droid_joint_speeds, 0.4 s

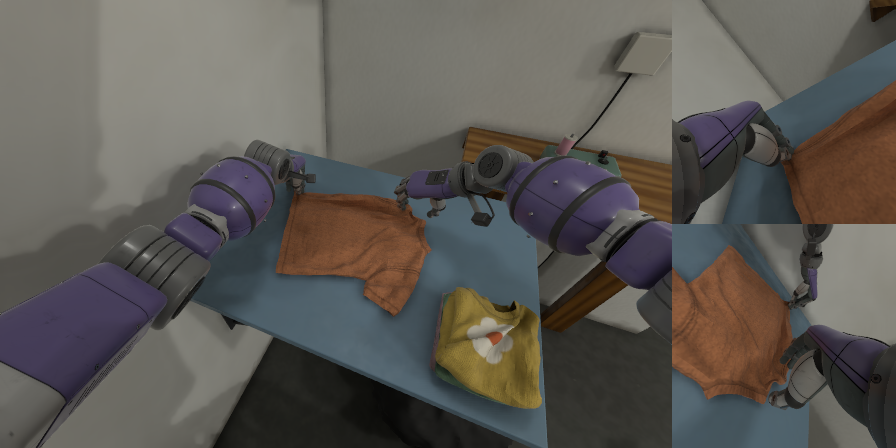R joints 86 28 -74 58 94 -41 -65, 656 -108 62, 32 -3 -95, 28 96 7, 47, tips 15 16 124, 21 78 125, 4 78 125, -12 78 122. L joints 73 13 -32 44 20 -43 17, 721 188 28, 14 0 -99, -99 0 -14, 0, tips 14 -44 124, 22 -49 125, 4 -52 126, -13 -47 122. Torso joints 459. Base. Head 8 48. Camera 152 11 544, 66 9 -74, 14 -99 0

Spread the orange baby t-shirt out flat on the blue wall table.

[0.16, 0.09, -0.16, 0.32, -0.38, -0.02, 0.96, 0.50, 0.000, 0.000, 0.000, 0.000, 0.000, 0.000, 0.000, 0.000, 0.000, 0.000, 0.000, 0.000, 0.00, 0.00, 0.00, 0.00, 0.00, 0.00, 0.00, 1.00, 0.000, 0.000, 0.000, 0.000, 0.000, 0.000, 0.000, 0.000, 0.000, 0.000, 0.000, 0.000, 0.000, 0.000, 0.000, 0.000, 0.00, 0.00]
